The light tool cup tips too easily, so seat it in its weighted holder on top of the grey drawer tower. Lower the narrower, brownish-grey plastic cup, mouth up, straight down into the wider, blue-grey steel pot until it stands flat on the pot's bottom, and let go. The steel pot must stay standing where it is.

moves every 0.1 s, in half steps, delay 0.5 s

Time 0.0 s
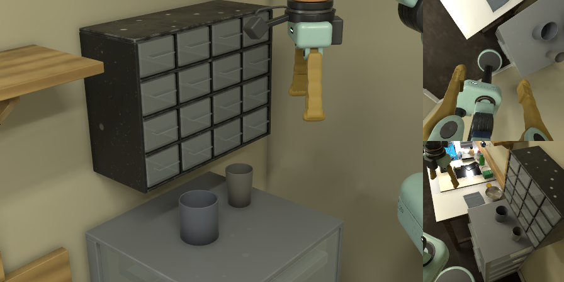C522 R532575461500600500496500600100e576540467

hold
R499506507500502503500
R499514518499508507500
R498524534499514513500
R497532547500518520500
R495540559500522525500
R494546567502524527500
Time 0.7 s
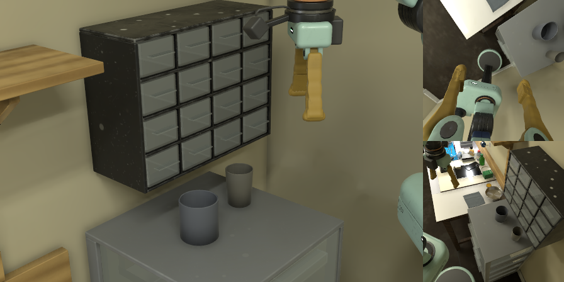C522 R532575461500600500496500600100e576540467

R496548571503526528500
R496550571506526528500
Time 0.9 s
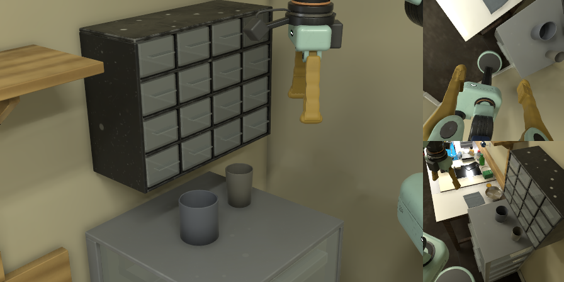C522 R531576463498600500498500600100e578539468

R494550572509528528500
R494550572509526528500
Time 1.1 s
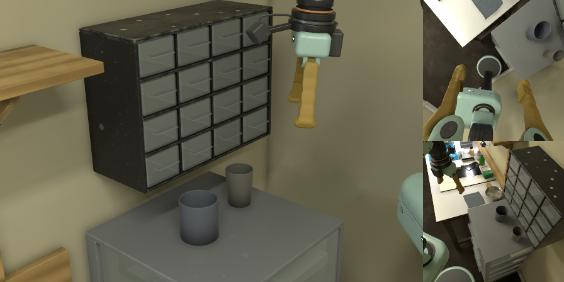C522 R531581469489599500506501600100e584537470

R496548574512524528500
R494548575513524527500
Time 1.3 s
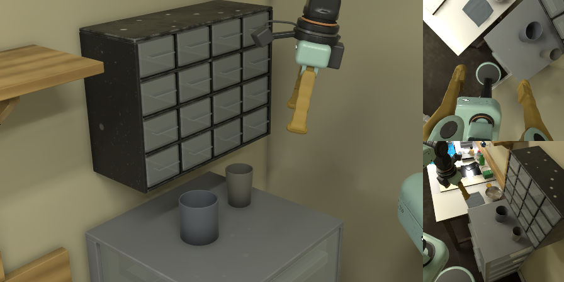C522 R530586476479598501515502599100e591535471

R494548575513524527500
R494548575516524527500
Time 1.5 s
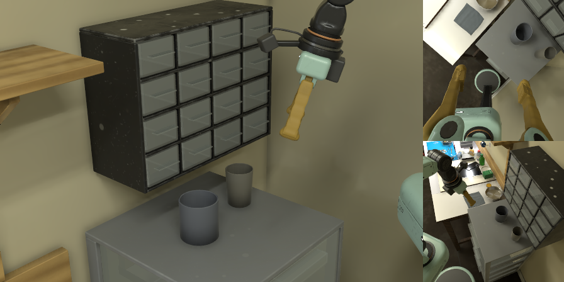C522 R529591483470595505524503597100e596535471

R496548574517522525500
R494548575517520525500
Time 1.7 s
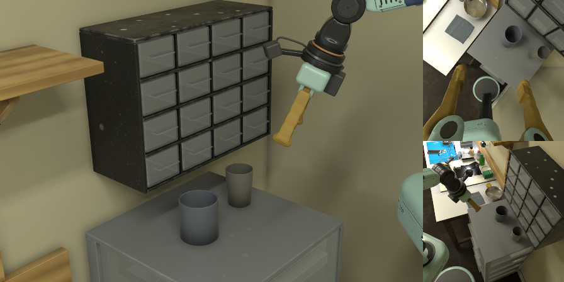C522 R529595489463592509531503595100e599535470

R493548576517518525500
R491546578519518524500
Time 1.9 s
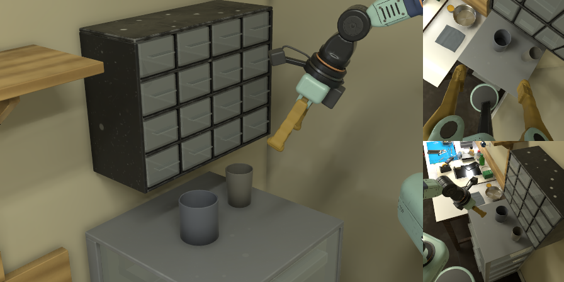C522 R528602499453587517540503591100e600535470

R493546579520516522500
R490546579520516522500
